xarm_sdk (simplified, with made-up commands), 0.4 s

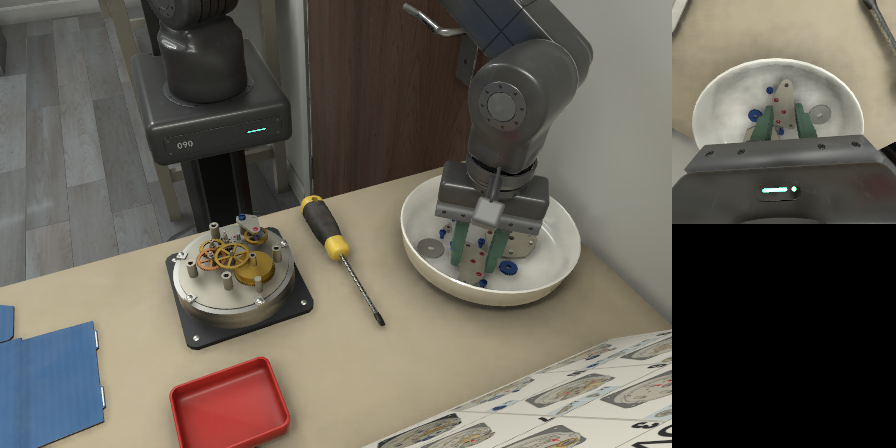R 633 215 20, 0 0 -100, -60 -80 0, 30. Camera 975 -101 485, -68 27 -69, 36 93 1
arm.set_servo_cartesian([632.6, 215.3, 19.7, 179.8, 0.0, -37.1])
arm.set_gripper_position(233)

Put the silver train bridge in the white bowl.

arm.set_servo_cartesian([632.4, 213.8, 18.4, 179.8, 0.0, -37.1])
arm.set_gripper_position(0)
